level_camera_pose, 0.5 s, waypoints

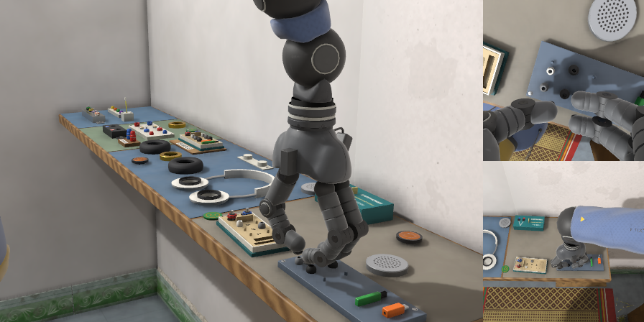R 88 323 717, 0 100 1, 69 1 -73, 14, tips 0 -19 159, 15 18 160, -15 17 160. Camera 361, 0 26 97, 100 0 0
R522581429500600501569501427014t500500500i500500500m500500500

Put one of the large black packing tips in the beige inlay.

R522587429500600501569501428014m500500501
